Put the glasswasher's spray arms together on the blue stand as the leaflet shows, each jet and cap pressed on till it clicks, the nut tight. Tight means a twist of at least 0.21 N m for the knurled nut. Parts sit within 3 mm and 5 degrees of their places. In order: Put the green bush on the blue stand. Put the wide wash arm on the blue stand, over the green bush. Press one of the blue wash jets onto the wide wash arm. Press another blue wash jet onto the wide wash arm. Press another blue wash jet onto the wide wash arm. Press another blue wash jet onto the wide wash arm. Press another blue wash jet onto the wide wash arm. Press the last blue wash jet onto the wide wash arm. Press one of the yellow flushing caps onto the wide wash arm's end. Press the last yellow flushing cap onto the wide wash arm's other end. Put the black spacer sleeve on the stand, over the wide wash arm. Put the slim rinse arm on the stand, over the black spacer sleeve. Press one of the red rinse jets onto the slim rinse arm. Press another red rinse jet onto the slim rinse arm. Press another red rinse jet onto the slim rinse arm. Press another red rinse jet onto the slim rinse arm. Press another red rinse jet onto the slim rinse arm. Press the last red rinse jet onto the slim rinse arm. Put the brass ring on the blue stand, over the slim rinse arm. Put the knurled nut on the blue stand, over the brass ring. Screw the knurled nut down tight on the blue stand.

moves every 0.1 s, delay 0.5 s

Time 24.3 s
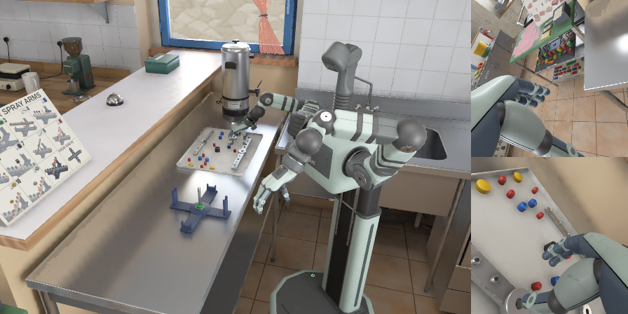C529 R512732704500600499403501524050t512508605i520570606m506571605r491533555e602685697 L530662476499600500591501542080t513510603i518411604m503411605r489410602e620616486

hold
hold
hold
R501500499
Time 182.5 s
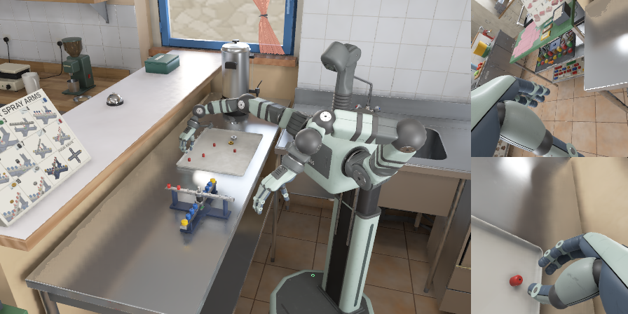C529 R446735690500600500430500429022t513522604i520556605m505557605r491534555e521669679 L529662476499600500591501542080t513510603i518411604m503411605r489410602e620616485

R502498498
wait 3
R504510497
R505520495501501500500
R504522497
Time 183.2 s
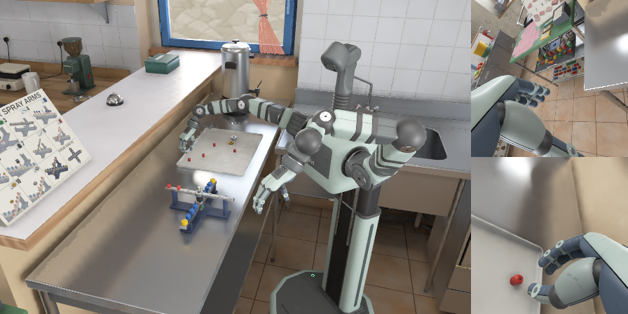C529 R446735689499600500430500429022t513522604i520556605m505557605r491534555e521669679 L529662476499600500591501542080t513510603i518411604m503411605r489410602e620616486

R502518498t500502500i500499500m500498500
R502514500t500505500i500496500m500495500
R502510500t500505500
R502505500t500505500i500496500m500495500
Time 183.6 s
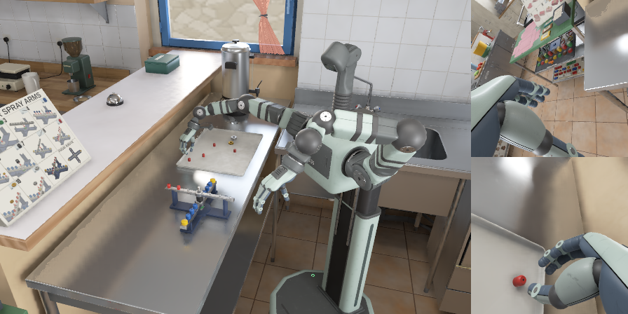C529 R447738689500600500430500429022t513522604i520556605m505557605r491534555e520669679 L530662476499600500591501542080t513510603i518411604m503411605r489410602e620616486

Rt500505500i500496500m500495500
Rt500504500i500496500m500495500
R501498499i500496500m500497500
Rt500500499i500495500m500500499
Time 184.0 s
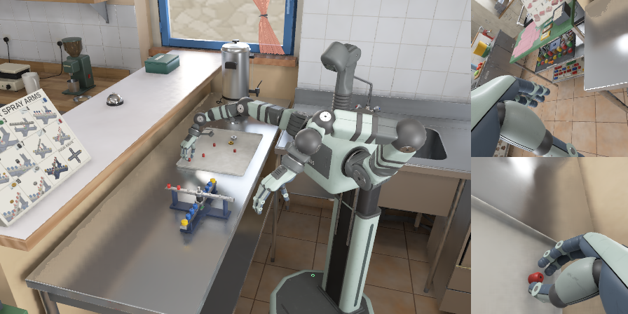C529 R447745688500600501429500429017t513524605i520554605m505554605r491534555e520673678 L529662476499600500591501542080t513510603i518411604m503411605r489410602e620616486

Rt500502499i500498500m500498499
Rt500507498i499499499m500496498
Rt501512497i499498498m500494498r500500498
R502494498t501511497m500495498
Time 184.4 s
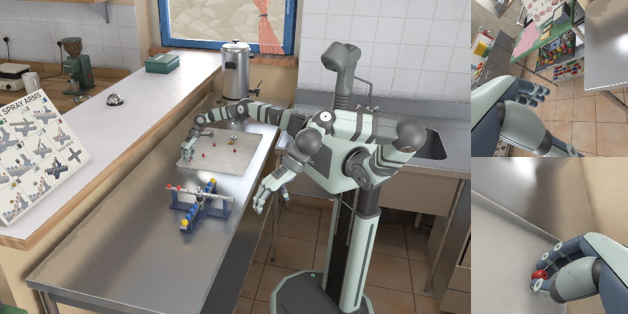C529 R447746688499600501429500429009t513528605i520550605m505549606r491534555e520674678 L529662476499600500591501542080t513510603i518411604m503411605r489410602e620616486

R502486496i499496499r500500497
R502478490500499500500
R503472482500498500500r500500498
R504469472500497500500r500500498
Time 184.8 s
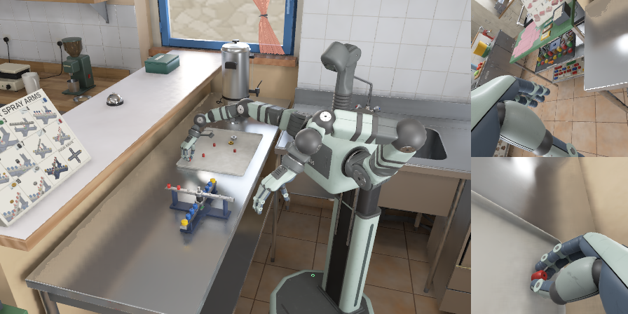C529 R447746688500600501429500429008t513528604i520549605m505549605r491534555e520674678 L529662476499600500591501542080t513510603i518411604m503411605r489410602e620616486

R505468463500497500500i499495498m500494498r500500498
R506472457500497500500t501511497r500500498
R507475453500496500500i499494498r500500498
R507479452500496499500t501512496m500494497r500501498
